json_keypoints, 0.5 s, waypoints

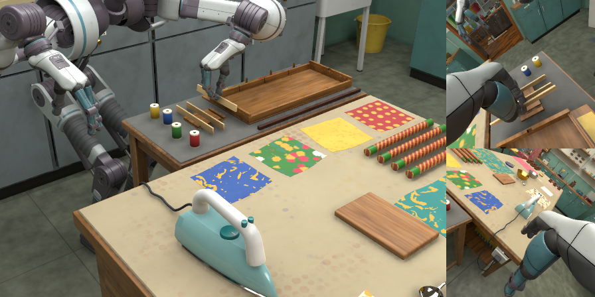R 603 -574 188, 0 0 -100, 100 0 0, 119, tips 21 -14 152, 30 130 154, 6 130 155. L 646 -72 83, 0 0 -100, 27 96 0, 0, tips 21 -47 152, 29 -67 154, 6 -67 155. Base. Camera 1597 -1317 808, -51 69 -51, 80 60 0
{"right": {"points": [602.6, -574.1, 308.2, 533.1, -574.1, 188.2, 672.1, -574.2, 188.2], "thumb": [21.3, -13.5, 151.9], "index": [30.0, 129.5, 153.6], "middle": [5.7, 130.2, 154.5]}, "left": {"points": [646.5, -71.7, 202.7, 649.0, -62.5, 82.7, 643.6, -81.7, 82.7], "thumb": [21.4, -47.4, 152.4], "index": [29.1, -66.8, 154.4], "middle": [6.0, -66.9, 154.5]}, "base": [0.0, 0.0, 0.000]}

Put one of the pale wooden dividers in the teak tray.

{"right": {"points": [602.8, -574.2, 308.1, 533.3, -574.2, 188.1, 672.3, -574.3, 188.2]}, "left": {"points": [703.2, 92.6, 206.9, 707.0, 112.0, 88.1, 701.2, 92.9, 86.5], "thumb": [23.6, -68.2, 143.7], "index": [28.8, -53.8, 148.2], "middle": [5.9, -59.5, 150.2]}}
